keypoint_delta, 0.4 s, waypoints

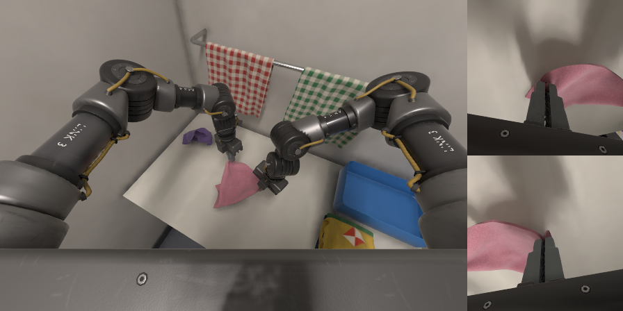R 112 620 276, -12 99 12, 69 17 -71, 3. L -9 617 403, 12 98 -13, 68 -17 -71, 4. Base. Head 0 56. Camera 759, 0 83 56, 100 0 0

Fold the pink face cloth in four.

R500500500503501496497499503 L499501500497499503504498497 B500500399
